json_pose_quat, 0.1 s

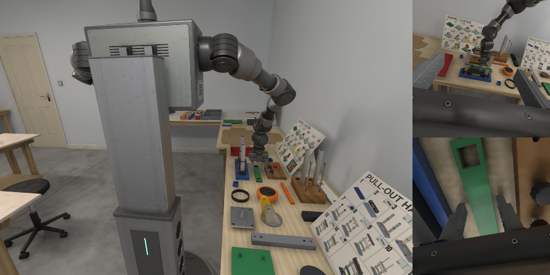R 402 -461 784, 0 0 -100, 0 -100 0, 48. L 469 72 1188, 0 -99 -16, -100 0 0, 110. Base. Camera -641 -292 1353, 94 13 -33, 13 -99 -2
{"right": {"position": [0.402, -0.461, 0.784], "rotation": [0.000, -1.000, 0.000, 0.002], "gripper": 0.048}, "left": {"position": [0.469, 0.072, 1.188], "rotation": [0.459, 0.538, -0.537, 0.461], "gripper": 0.110}, "base": [0.000, 0.000, 0.000]}

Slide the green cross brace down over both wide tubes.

{"right": {"position": [0.402, -0.461, 0.774], "rotation": [0.000, -1.000, 0.000, 0.001]}}
